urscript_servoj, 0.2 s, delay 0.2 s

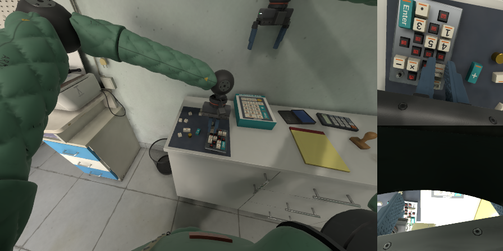R joints 131 57 -114 98 -68 98 -142, 741 -406 326, 0 0 -100, 0 -100 0, 110. L joints 109 10 -107 113 -65 74 73, 522 -161 51, -19 8 -98, 37 93 0, 15. Torso joints 463. Camera 143 -13 465, 71 -7 -70, -11 -99 0
servoj([2.2908, 0.9977, -1.9875, 1.7143, -1.1798, 1.7161, -2.4765]) # right
rq_move(0) # right
servoj([1.9097, 0.1690, -1.8758, 1.9693, -1.1386, 1.2832, 1.2693]) # left
rq_move(221) # left
set_torso([0.463])

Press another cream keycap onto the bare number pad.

servoj([1.9040, 0.1691, -1.8793, 1.9697, -1.1453, 1.2770, 1.2699]) # left
rq_move(198) # left
